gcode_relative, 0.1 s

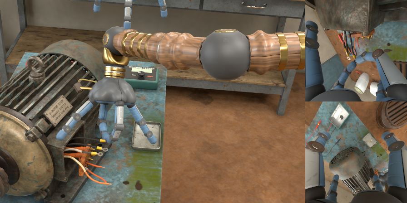R 775 -247 429, 0 0 -100, 0 100 0, 195, tips 0 -110 179, 109 0 179, 0 109 179, -109 0 179. L 792 172 219, 1 57 -82, 45 -74 -51, 5, tips 0 12 163, 136 0 165, 0 -13 163, -138 0 164. Camera 672 1170 1076, 0 -82 -58, -100 -5 6

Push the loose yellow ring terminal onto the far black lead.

T2 G91 G1 X0.5 Y-0.3 Z-0.1 A0.0 B0.0 C0.0 S0.0
